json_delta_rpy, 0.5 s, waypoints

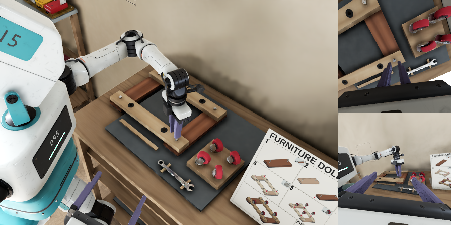R 353 -68 255, 15 99 -7, 94 -16 -29, 128. L 435 290 105, 0 0 -100, 65 -76 0, 22. Base. Camera 585 -517 1076, -15 67 -73, 98 22 1

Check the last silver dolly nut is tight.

{"left": {"position": {"x": 5.7, "y": 6.2, "z": -29.9}, "rotation": {"roll": 0.1, "pitch": -0.2, "yaw": 17.5}}}
